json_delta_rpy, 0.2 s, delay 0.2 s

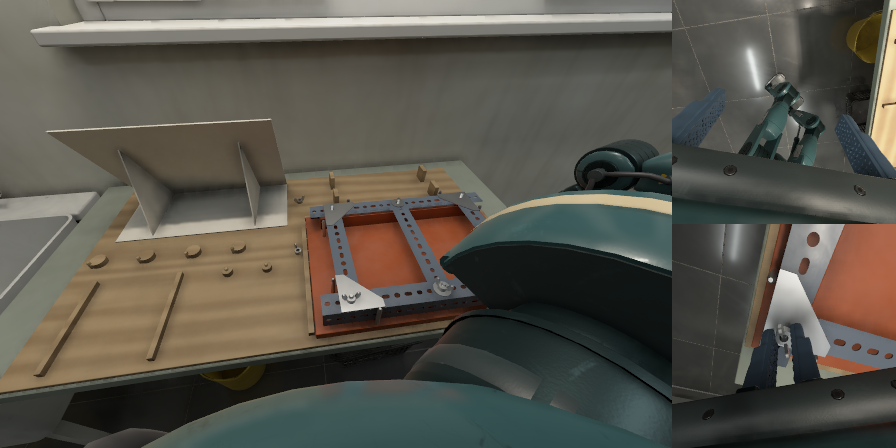R 95 -513 100, -1 0 -100, 100 -1 -1, 15. L 278 366 289, 1 0 -100, 62 -78 1, 110. Base. Head -39 43. Camera 94 -52 482, 57 -46 -68, -63 -78 0

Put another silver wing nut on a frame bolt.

{"right": {"position": {"x": 0.0, "y": 0.1, "z": -2.9}, "rotation": {"roll": -0.2, "pitch": -0.2, "yaw": -1.2}, "grip": 0.00}}
